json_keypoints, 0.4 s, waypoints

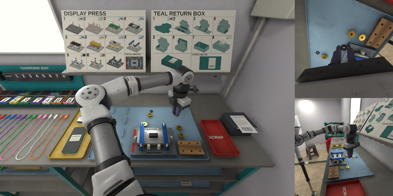R 708 -152 109, 0 0 -100, -86 -50 0, 18. Base. Head 0 38. Camera 256 0 563, 79 0 -62, 0 -100 0
{"arm": {"points": [708.3, -152.2, 228.7, 724.5, -142.7, 108.7, 691.5, -161.9, 108.8]}, "base": [0.0, 0.0, 0.000], "head": [0.001, 0.665]}

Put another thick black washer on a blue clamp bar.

{"arm": {"points": [672.8, -8.4, 228.5, 685.4, -0.6, 108.4, 658.7, -16.1, 108.6]}, "base": [-0.2, 0.1, 0.000]}
